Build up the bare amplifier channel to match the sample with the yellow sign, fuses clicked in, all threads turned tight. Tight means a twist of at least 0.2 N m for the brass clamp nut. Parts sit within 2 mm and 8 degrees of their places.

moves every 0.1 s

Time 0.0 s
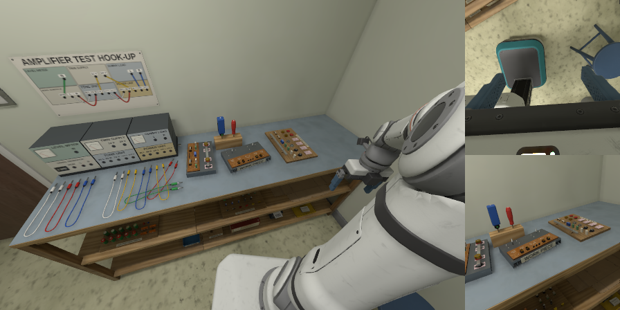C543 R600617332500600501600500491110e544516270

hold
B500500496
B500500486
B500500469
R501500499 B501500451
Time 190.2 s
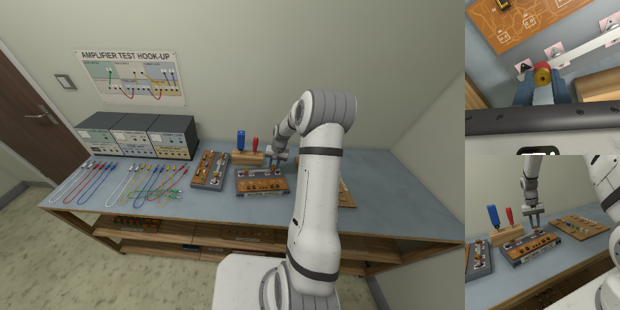C543 R552659398500600501406500533024e543540327

R500506500
R500506500
R500506500
R500505500
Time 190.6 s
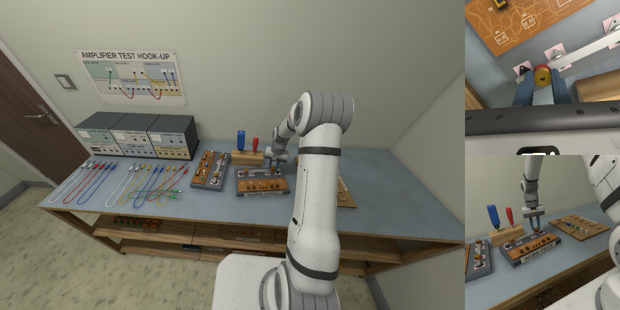C543 R552661398500600501406500533024e543541328

R500503499
hold
hold
R500501500500524500500
R500501500500549500500
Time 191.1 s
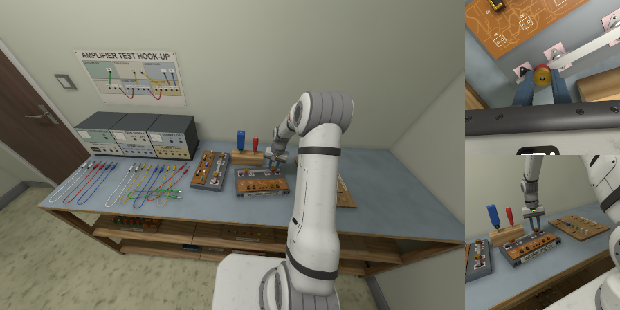C543 R552661398500600501411500546024e543541328

R500501500500559500500
R500501500500559500500
R500501500500559500500
R500501500501560500500
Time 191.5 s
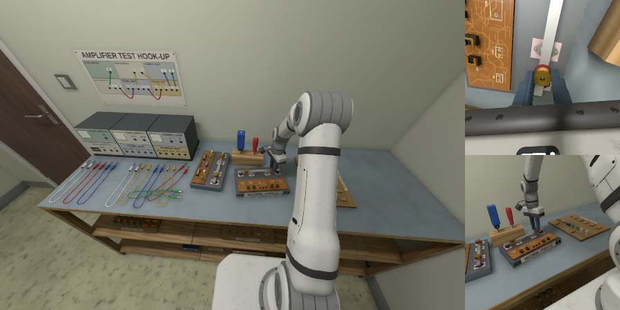C543 R552661398500600501478499598024e543542328

R500501500501560500500
R500501500501559500500
R500501500501559500500
R500501500501559500500
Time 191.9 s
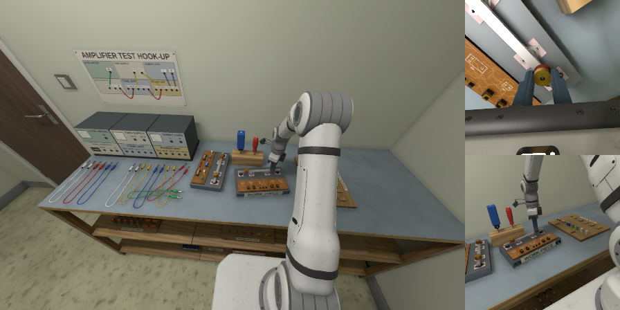C543 R552662398500600501553499585024e543541328

R500501500501559500500
R500501500501559500500
R500501500501559500500
R500501500500560500500
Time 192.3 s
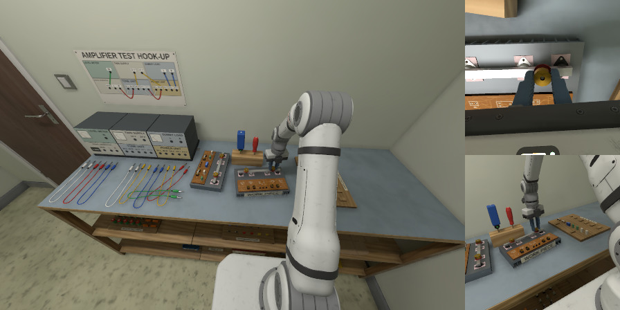C543 R552662398500600501599499512024e543541328

R500501500500560500500
R500501500501559500500
R500501500501559500500
R500501500501559500500
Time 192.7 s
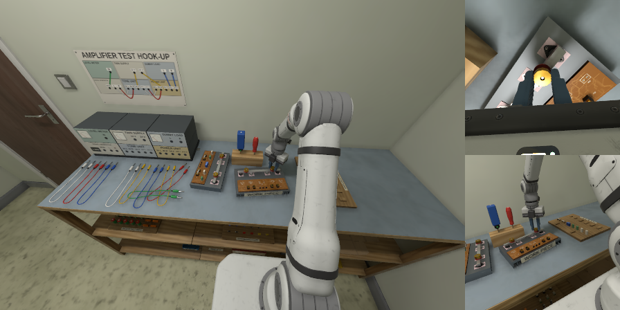C543 R552662398500600501572500430024e543542328

R500501500501559500500
R500501500501559500500
R500501500501559500500
R500501500501555500500
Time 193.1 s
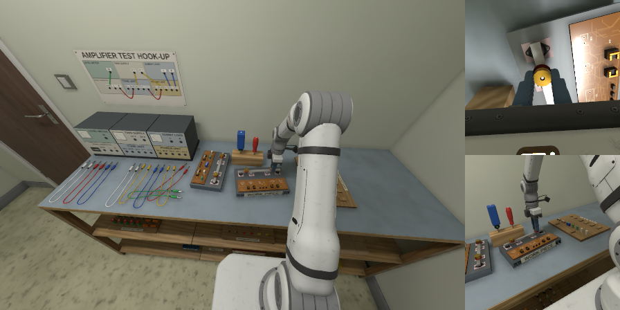C543 R552662398501600501480501402024e543542328

R500500500501534500500
R500500500501512500500
hold
hold
R500501500500500500510
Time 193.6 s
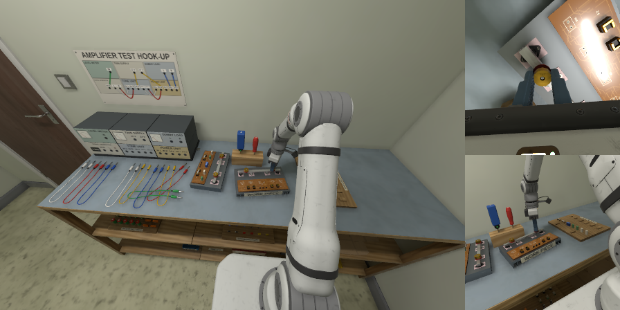C543 R552662398500600501452501412024e543542328

hold
hold
R500500500
R500499500501496500500
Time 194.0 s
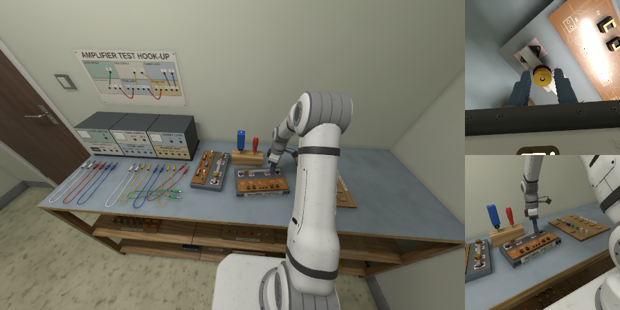C543 R552662398500600501452501413034e543542328

R500499500500475500500
R500500499500453500500
R500500500500443500500
R500499500500442500500
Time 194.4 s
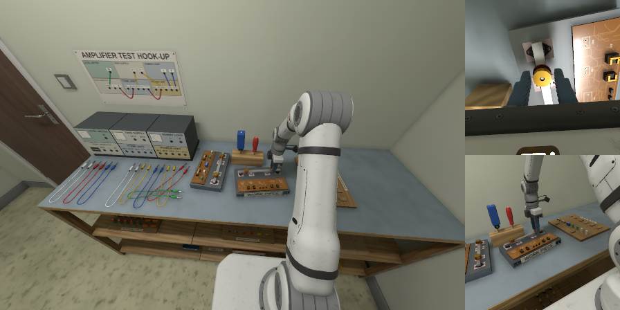C543 R552662398500600501508501400034e544541328

R500500500499441500500
R500500500499441500500
R500500500500441500500
R500499500500441500500
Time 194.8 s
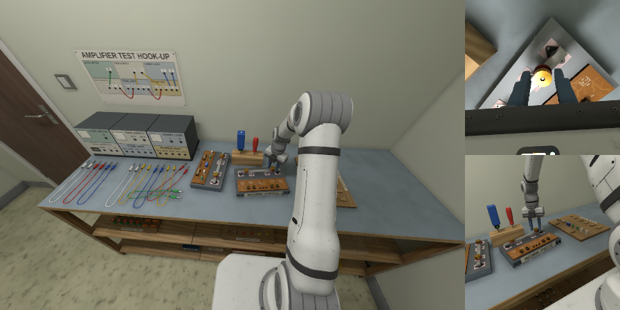C543 R552662398500600501583500444034e544542328

R500499499500441500500
R500500500500441500500
R500500500500441500500
R500500500500441500500
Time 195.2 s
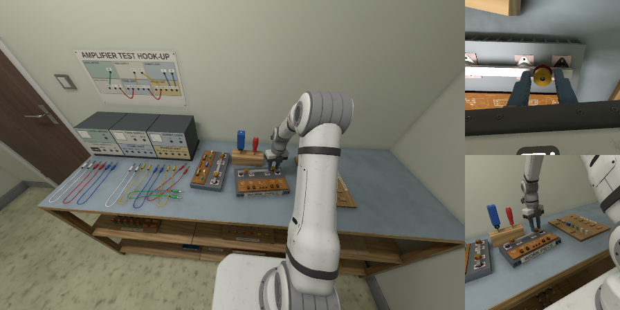C543 R552662398500600501596500529034e544542328

R500500500500441500500
R500500500500441499500
R500499500500442499500
R500499499500442500500
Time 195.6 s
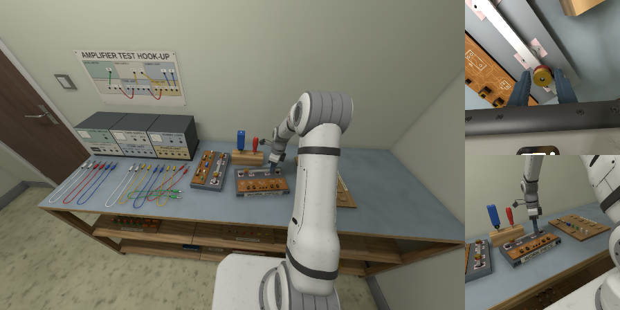C543 R552662398500600501548499588034e543542328

R500500499500441500500
R500500500500441500500
R500500500500441500500
R500500500500441500500
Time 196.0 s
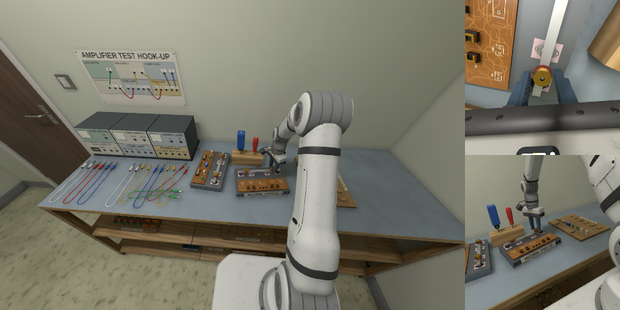C543 R552662398500600501452499588034e544541328

R500499500500441500500
R500499500500445500500
R500500500500466500500
R500500500500488500500
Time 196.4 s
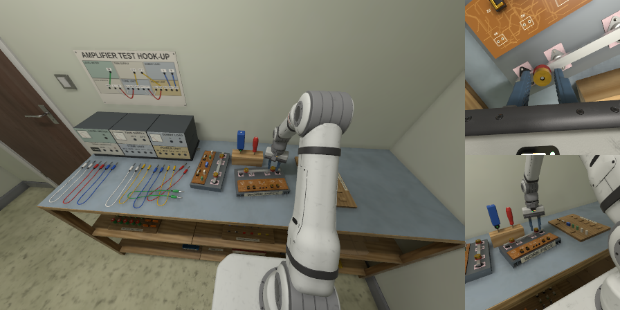C543 R552662398500600501405500533034e544542328

hold
hold
R500500499500500500480
hold
hold
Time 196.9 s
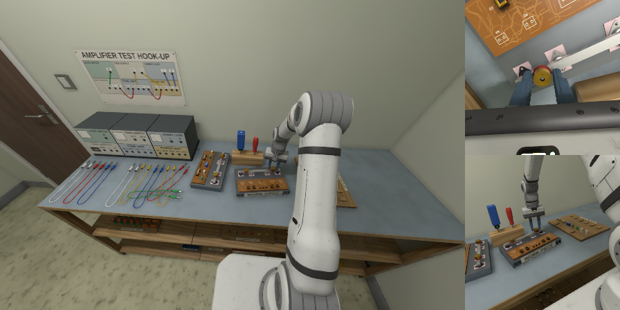C543 R552662398500600501405500531026e544541328

hold
R500499500500505500500
R500499500500525500500
R500499500500547500500
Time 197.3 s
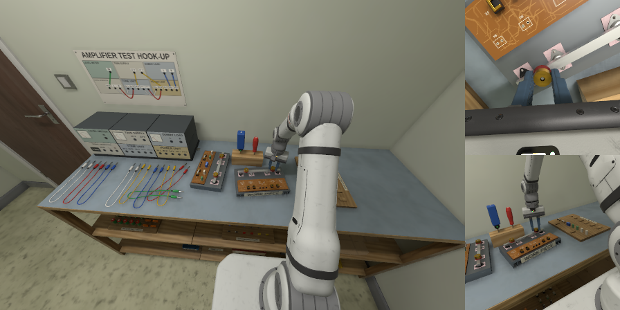C543 R552662398500600501408500538025e544541328

R500499500500557500500
R500499500500559500500
R500499500500559500500
R500499500500559500500
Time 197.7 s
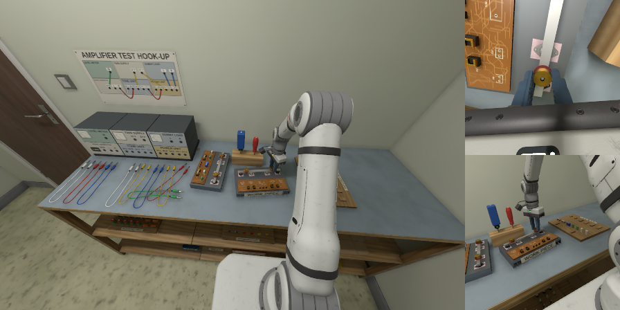C543 R552662398500600501478499598025e544542328

R500499500500559500500
R500499500500559500500
R500499500500559500500
R500499499500559500500
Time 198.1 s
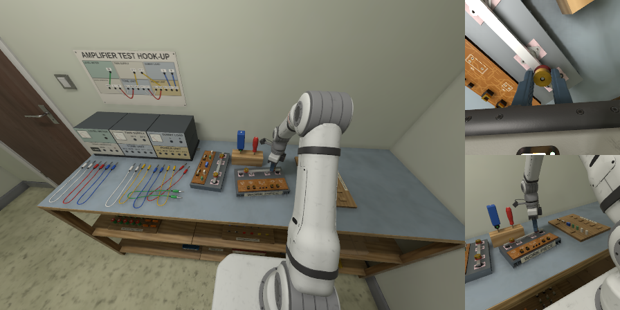C543 R552662398500600501553499585025e544542328

R500499499500559500500
R500499499500559500500
R500499499500559500500
R500499499500559500500
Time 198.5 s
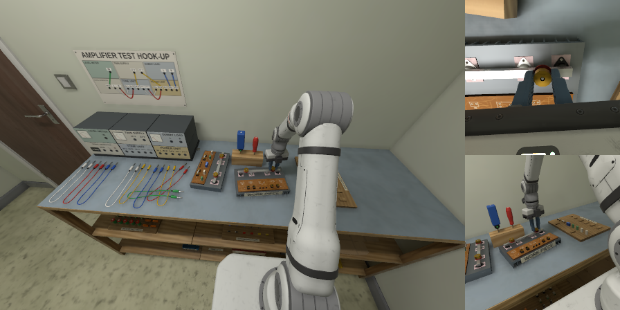C543 R552662398500600501599500512025e544542328

R500499499500559500500
R500500499500560500500
R500499499500560500500
R499499499500559500500
